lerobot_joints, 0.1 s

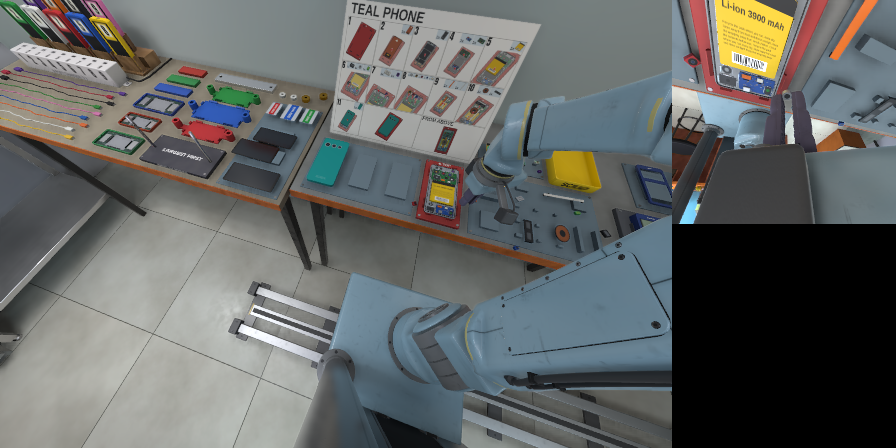R joints 44 1 45 132 -16 55 -45, 366 5 876, 0 0 -100, 53 -85 0, 8. Torso joints 342. Base. Camera 1 204 1310, 44 14 -89, 31 -95 0
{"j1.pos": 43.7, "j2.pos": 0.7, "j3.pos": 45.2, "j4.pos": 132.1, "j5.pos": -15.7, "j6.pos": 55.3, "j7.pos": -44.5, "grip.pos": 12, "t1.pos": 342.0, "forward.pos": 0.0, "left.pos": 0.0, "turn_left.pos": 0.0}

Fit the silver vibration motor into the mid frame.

{"j1.pos": 39.1, "j2.pos": 0.9, "j3.pos": 47.8, "j4.pos": 132.6, "j5.pos": -15.7, "j6.pos": 54.7, "j7.pos": -20.6, "grip.pos": 0, "t1.pos": 342.0, "forward.pos": 0.0, "left.pos": 0.0, "turn_left.pos": 0.0}
